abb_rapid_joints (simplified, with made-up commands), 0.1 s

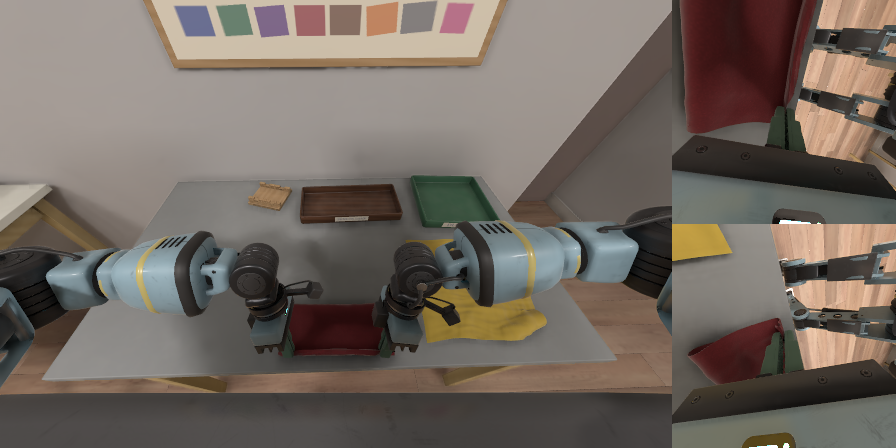R joints 105 36 -108 120 -86 67 -8, 296 -102 28, -37 15 -92, -93 0 38, 5. L joints 91 38 -94 121 88 -78 -7, 295 99 28, -37 -16 -92, -93 0 38, 2. Torso joints 423. Base. Head 0 49. Camera 184 0 548, 66 0 -75, 0 -100 0
T_ROB_R: MoveAbsJ [104.6,36.1,-108.4,120.4,-86.2,66.8,-7.9], v10, fine, tool0;
T_ROB_R: g_MoveTo 4.9;
T_ROB_L: MoveAbsJ [91.4,37.9,-93.6,120.7,87.8,-77.6,-7.2], v10, fine, tool0;
T_ROB_L: g_MoveTo 1.7;
Set_torso [422.6];
Set_base [0.0,0.0,0.0];
Set_head [-0.1,48.8];

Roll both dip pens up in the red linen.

T_ROB_R: MoveAbsJ [103.7,35.8,-108.8,119.7,-86.4,66.5,-8.4], v80, fine, tool0;
T_ROB_R: g_MoveTo 6.5;
T_ROB_L: MoveAbsJ [90.6,37.5,-94.0,119.4,88.1,-77.5,-8.5], v60, fine, tool0;
T_ROB_L: g_MoveTo 0.9;
Set_base [0.1,0.0,0.0];
Set_head [0.0,48.7];
